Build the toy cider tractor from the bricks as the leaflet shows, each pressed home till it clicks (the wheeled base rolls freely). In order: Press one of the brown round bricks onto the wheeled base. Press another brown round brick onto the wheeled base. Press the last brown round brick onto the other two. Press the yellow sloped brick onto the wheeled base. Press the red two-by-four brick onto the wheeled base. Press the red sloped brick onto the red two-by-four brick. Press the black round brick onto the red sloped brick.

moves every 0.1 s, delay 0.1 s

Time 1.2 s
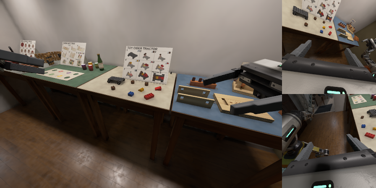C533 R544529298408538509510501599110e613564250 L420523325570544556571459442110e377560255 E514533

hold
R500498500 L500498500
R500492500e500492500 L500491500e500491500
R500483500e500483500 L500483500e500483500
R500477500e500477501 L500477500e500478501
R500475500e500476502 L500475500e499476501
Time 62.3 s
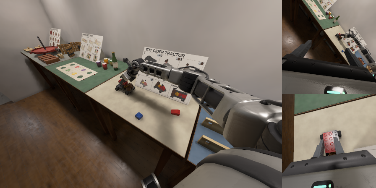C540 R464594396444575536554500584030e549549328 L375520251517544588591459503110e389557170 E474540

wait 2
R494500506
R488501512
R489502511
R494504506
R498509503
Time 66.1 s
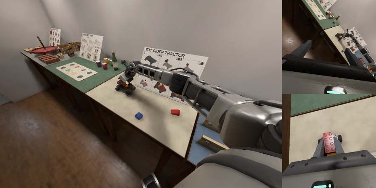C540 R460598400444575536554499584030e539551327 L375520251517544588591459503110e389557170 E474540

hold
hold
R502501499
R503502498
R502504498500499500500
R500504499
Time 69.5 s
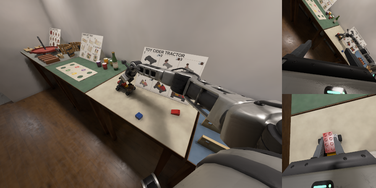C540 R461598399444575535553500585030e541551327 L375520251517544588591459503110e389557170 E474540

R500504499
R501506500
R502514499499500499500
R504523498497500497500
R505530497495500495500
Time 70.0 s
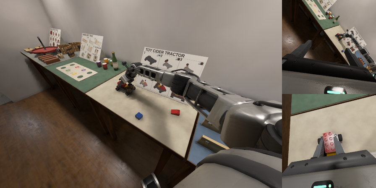C540 R461600400443574536553500585030e541552327 L375520251517544588591460503110e389557171 E474540

R506536496494501494500
R507537495
R505531496
R503519497497500497500
R502509498498500498500
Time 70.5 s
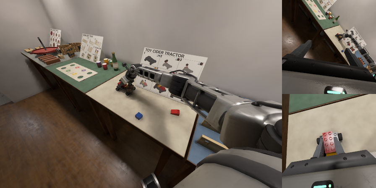C540 R461602400444575535554500584031e539553327 L375520251517543589591460503110e389557171 E474540

R501503499499500499500
R500498500500500500500
R499497500
R499497500
hold
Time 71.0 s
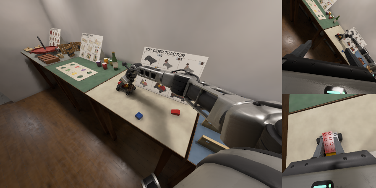C540 R461601399444575535554500584031e541552327 L375520251517544588591459503110e389557170 E474540

hold
R500499500500500500510
hold
hold
hold
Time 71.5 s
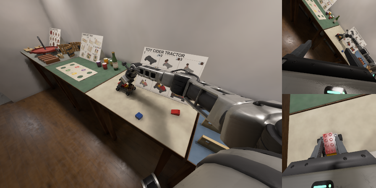C540 R461601399444575535554500584041e541552327 L375520251517544588591460503110e389557170 E474540

hold
hold
R500488500
R502474499
R509465494498497497500
R519466487496493492500
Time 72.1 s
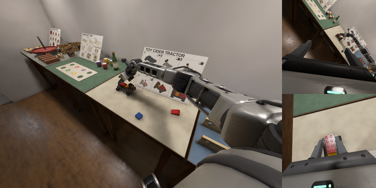C540 R462594398445576535553500585041e543549328 L375520251517544588591459503110e389557170 E474540

R532479478494490489500
R543495469493488488511
R547502465494488488500
R546501464495489489500e543490494
R545499463495490490500e541491492
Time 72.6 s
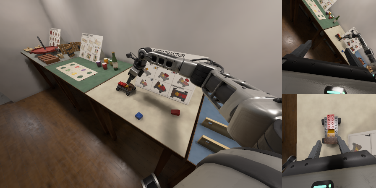C540 R479586386455587519538499593052e559543329 L375520251517544588591459503110e389557170 E474540

R546498463496491490500e540493489
R546500464497492492500
R545502465497493494500
R545504466498494496500
R546505468499496498500
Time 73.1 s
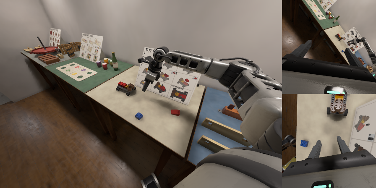C540 R506586365467594508522499598052e582539322 L375521251517544588591460503110e389557170 E474540

R546507469499498500500
R545509470499499502500
R545510471500501505500
R545511472501503508500
R543512473502505510500
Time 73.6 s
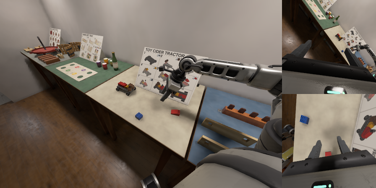C540 R531590349463593508521500598052e606535303 L375521251517544588591459503110e389557170 E474540

R540513474503506512500
R533514479503506512500e519482453
R523514486503506510500
R512513493502504506500
R505512497501502503500
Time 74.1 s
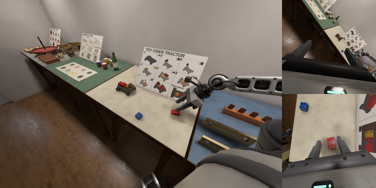C540 R549597338447583518532499595052e619525277 L375520251517544588591459503110e389557170 E474540

R501508499
R500504500
hold
hold
hold
R500507502499499500500
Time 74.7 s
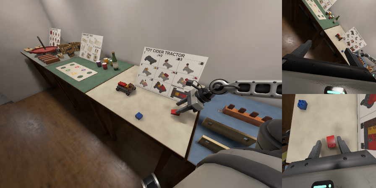C540 R549600338446582519533499595052e620524276 L375520251517544588591460503110e389557170 E474540

R500514504
R500517503
R500515501
R500511500
R500508500
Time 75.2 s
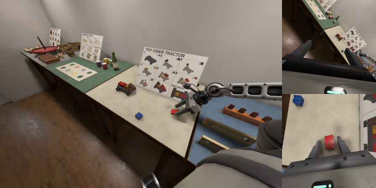C540 R549607339446582518532500595052e619526280 L375520251517544588591459503110e389557170 E474540

R500505500
hold
hold
R500500500500500500460
R500500500500500500460
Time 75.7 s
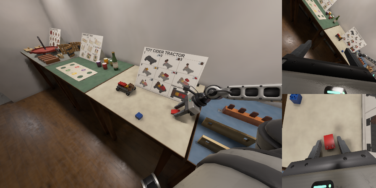C540 R549609339446582518532500595052e618527281 L375520251517544588591459503110e389557170 E474540

R501500500500500500460
R500500500500500500490
R500500500500500500490
R500500500500500500490
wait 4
R499488501
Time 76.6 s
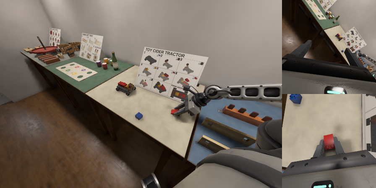C540 R549609339446582518532500595030e618527281 L375520251517544588591459503110e389557170 E474540

R496476503500501500500
R485470511500502500500
R472470519500503500500
R464477524500503500500
R460484527500503501500
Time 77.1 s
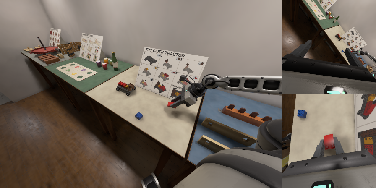C540 R541596345446582520535500594030e618527282 L375520251517544588591460503110e389557170 E474540

R458489529500503501500
R458493529501503500500
R458495529501504500500
R458496529500504500500e469511537
R458496529500503500500
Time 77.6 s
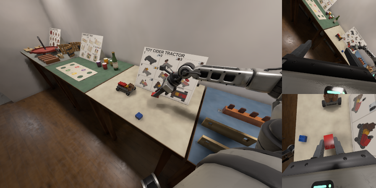C540 R518591360447582523540501591030e606537303 L375520251517544588591460503110e389557170 E474540

R458495529501503500500
R458497528501503500500
R458496529501503500500
R458496528500504500500
R458496528500504500500
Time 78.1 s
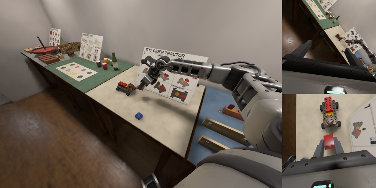C540 R495589376449582526545501589030e585541320 L375520251517544588591460503110e389557170 E474540

R458497529501503500500
R458498529501503500500
R458500529501503500500
R460503528501503500500
R468507523501503500500
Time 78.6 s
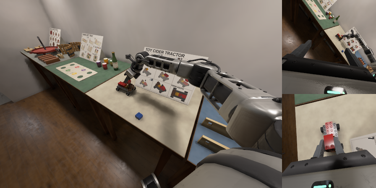C540 R471588391450582528551501586030e557543329 L375520251517544588591460503110e389557170 E474540

R478510516
R489511509
R497510503500501500500
R501506501
R501503500
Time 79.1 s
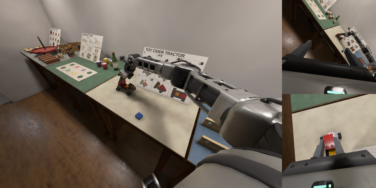C540 R463593397451582530553500585030e540544329 L375520251517544588591460503110e389557170 E474540

hold
hold
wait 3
R497500504
R494501507
R493501505
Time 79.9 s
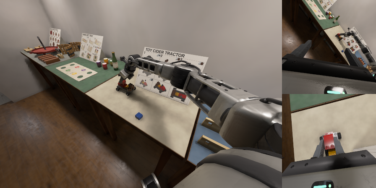C540 R463594398451582530553500585030e539544329 L375520251517544588591460503110e389557170 E474540

R496501503
R499501502
R499502501
R500502500
R500502500
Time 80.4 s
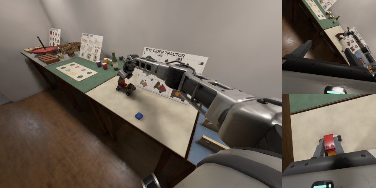C540 R461594399451582530553500585030e534544328 L375520251517544588591460503110e389557170 E474540

R501503500
R500506500
R501511499499500499500
R503518498497500498500
R503523497497500497500
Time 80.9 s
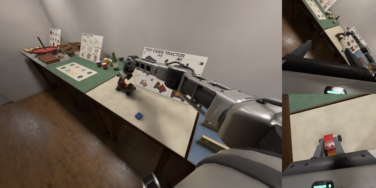C540 R460596400451582531553500585030e533545328 L375520251517544588591460503110e389557170 E474540

R503524497497500496500
R504525497
R504524497
R503517497498500497500
R502510498499500498500
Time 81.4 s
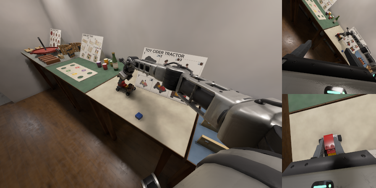C540 R460597400451582530553500585030e531545328 L375521251517543589591460503110e389557171 E474540

R501505499499500499500
R500501500500500500500
R500500500
hold
hold
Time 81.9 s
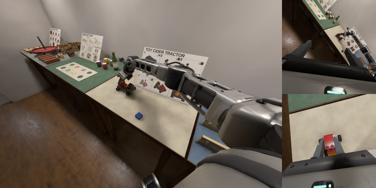C540 R461596399451582530553500585030e534545328 L375520251517544588591459503110e389557170 E474540

hold
R500500500500500500511
hold
hold
hold
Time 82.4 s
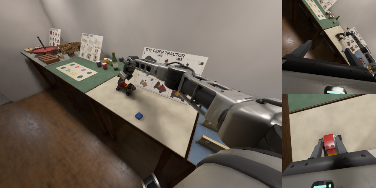C540 R461596399451582530553500585041e534545328 L375520251517544588591460503110e389557170 E474540

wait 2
R500487500
R504474500
R518466498
R533465494
R544467493500501500500
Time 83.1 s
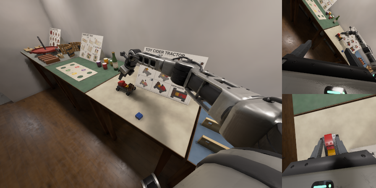C540 R466585399451582530553500585041e540541329 L375520251517544588591459503110e389557170 E474540

R547472492499501499495
R549475492
R550476492499501500500
R550476492499501500500
R550476492499501499500
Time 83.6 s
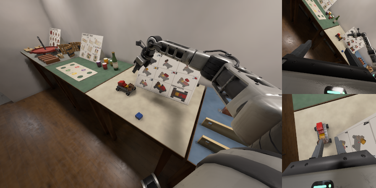C540 R489571395453582531555500584036e567536328 L375520251517544588591459503110e389557170 E474540

R550476492499501499500
R550477492499501499500
R550477492499502499500e533490483
R550477492499502499500e529491482
R550477492499502499500e526493482
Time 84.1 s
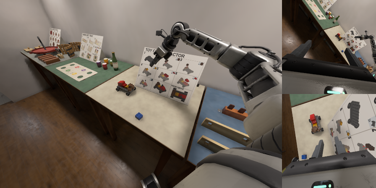C540 R519558390455583532558500582036e586532320 L375521251517544588591460503110e389557170 E474540

R550477492499503499500e524493481
R550476492499503499500
R550477492499503499500
R550477493499504500500
R550478493499504500500
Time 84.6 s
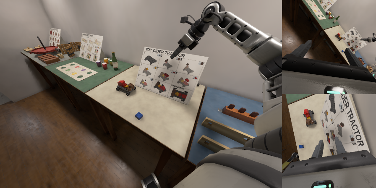C540 R547544386458584533562500578036e599527310 L375520251517544588591459503110e389557170 E474540

R551479493499504499500
R552480494500505499500
R553483496500506499500
R553486498499506499500
R554489500499506500500
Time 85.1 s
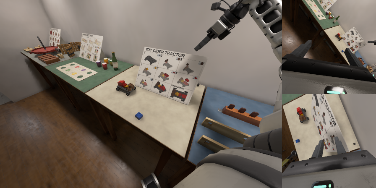C540 R572534383461585536568500573036e605526303 L375520251517544588591459503110e389557170 E474540

R555492502500507500500
R556496504500508500500
R555500507501509499500
R552510511501509499500
R548520515501510500500
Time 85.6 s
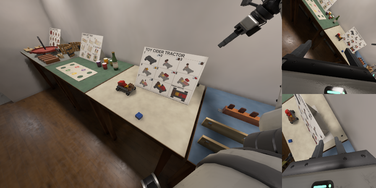C540 R605531385467584542578500562036e605523304 L375520251517544588591459503110e389557170 E474540

R537532519501511500500
R526542521502511500500
R515549522502512500500
R506551521503514500500
R499551521503514500500
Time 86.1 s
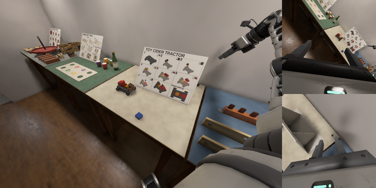C540 R620552395475583549589501545036e602525307 L375520251517544588591459503110e389557170 E474540

R495552520504515501500
R492552521504516501500
R493552520505517501500
R492552520505517501500e498509501
R492551518505517501500
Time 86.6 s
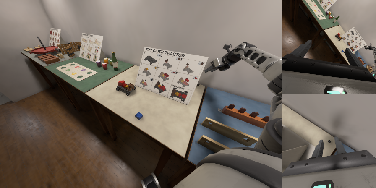C540 R618577405488579559598500520036e606534303 L375520251517544588591459503110e389557170 E474540

R493542515505515500500
R495534510505512500500
R496523506503508500500
R498516503501504500500
R499509501
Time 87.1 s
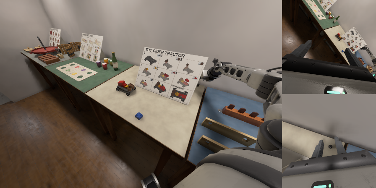C540 R616598412504575567600500494036e603540306 L375520251517544588591459503110e389557170 E474540

R499504500
R499501500500500500500
R500501500
hold
hold
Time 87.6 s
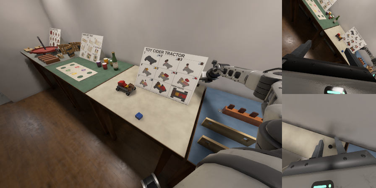C540 R616600412504574567600500494036e602541307 L375520251517544588591459503110e389557170 E474540

R498507495
R497514492
R499516494
R500515498501501500500
R500512499
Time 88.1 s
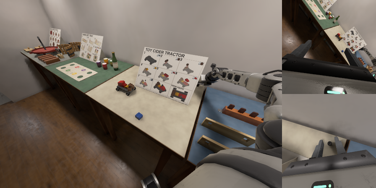C540 R615605410504574567600500494036e603541305 L375520251517544588591460503110e389557170 E474540

R500508499500500500500
R500504500
R499503501
hold
R500500500
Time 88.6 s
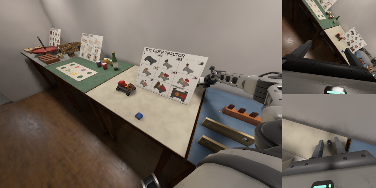C540 R615609410504574567600500493036e602543306 L375520251517544588591459503110e389557170 E474540

R501499499500500500464
hold
R500500500
hold
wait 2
R500487499499498500500
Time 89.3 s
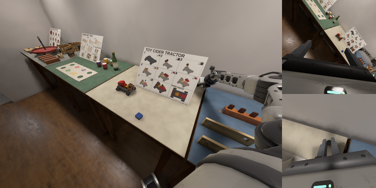C540 R615609410504574567600500493014e602543306 L375520251517544588591459503110e389557170 E474540

R501473498497495500500
R504460493495492500500
R506452489494490500500
R508448485494489500500
R509449483495489500500
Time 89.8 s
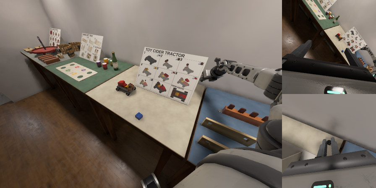C540 R616593407498578563600500504014e606537302 L375520251517544588591460503110e389557170 E474540

R511450481496490500500
R511450480496492500500
R509450480497493500500
R508450480497494499500
R502449481498495499500
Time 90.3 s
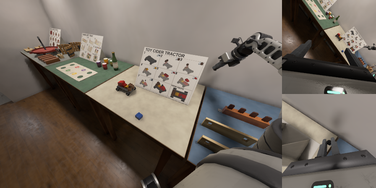C540 R622565397488582555598500521014e610531297 L375520251517544588591460503110e389557170 E474540

R495449482498496500500
R484452486499496500500
R472457490500497500500
R460465496500498500500
R452474500500498500500
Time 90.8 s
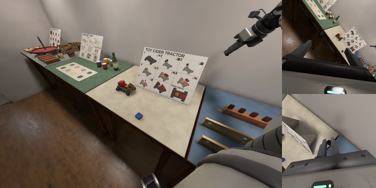C540 R618540388484584552596500529014e610528298 L375520251517544588591460503110e389557170 E474540

R447483504
R445491505501499501500
R444499505
R445505505501499501500e495499505
R445510505502500501500
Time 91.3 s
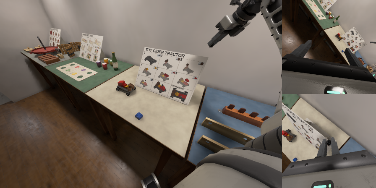C540 R588530389483583553595500531014e606527302 L375520251517544588591460503110e389557170 E474540

R446513505
R448518505502500501500
R449521506502501501500
R450522505502501501500
R450523505502501501500
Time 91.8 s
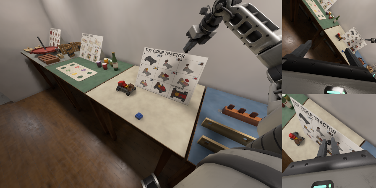C540 R559539391482581556595500530014e602529307 L375521251517544588591460503110e389557170 E474540

R450523505503501501500
R450523505503501501500
R450523505502502501500e477504519
R450523505502502500500
R450522505502501500500
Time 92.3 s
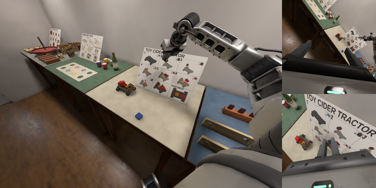C540 R531551394483579559596500528014e592532316 L375521251517544588591460503110e389557170 E474540

R450523505502501501500
R451523505502502501500
R450523505502502500500
R450523505502501500500
R450523505502501501500
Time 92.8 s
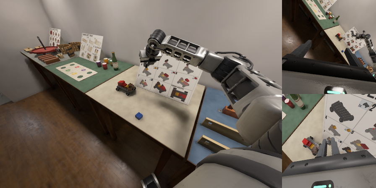C540 R507562396484577562597500525014e573537326 L375520251517544588591460503110e389557170 E474540

R451523505502501501500
R451524505
R451525505501501500500
R454527504
R465526503501500500500
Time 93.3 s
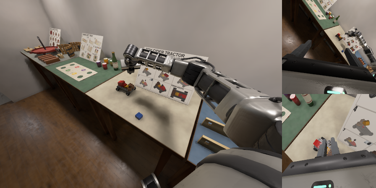C540 R477577399485575564597500523014e548542330 L375520251517544588591460503110e389557170 E474540

R477522502
R489517502501500501500
R496512501
R500506500
R500502500
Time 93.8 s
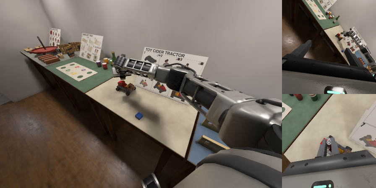C540 R465588400485574565597500522014e536546328 L375520251517544588591460503110e389557170 E474540

hold
hold
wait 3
R500501500
R500503500
R500504500
